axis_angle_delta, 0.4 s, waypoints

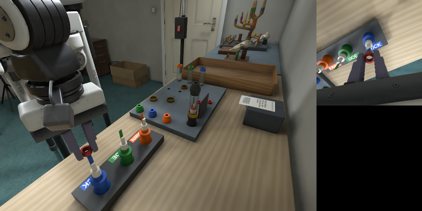R 704 -245 161, -1 0 -100, -22 -97 0, 19. Camera 947 -325 387, -50 68 -54, 82 57 -4

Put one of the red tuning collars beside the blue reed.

position: 0.3 -0.1 -2.4; rotation: 0.44 -0.27 0.86 0.4; gripper: 1.4
